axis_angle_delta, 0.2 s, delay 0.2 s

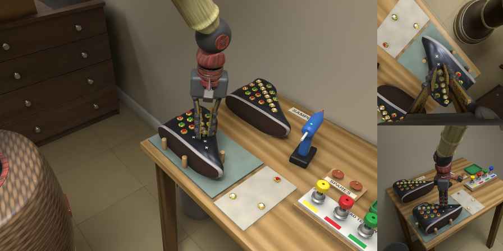R 600 10 121, -3 3 -100, -86 51 4, 19. Camera 226 -577 694, 38 68 -63, 88 -48 0

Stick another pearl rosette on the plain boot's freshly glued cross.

position: 0.2 0.5 -1.1; rotation: 0.95 -0.30 -0.08 0.2; gripper: 1.5
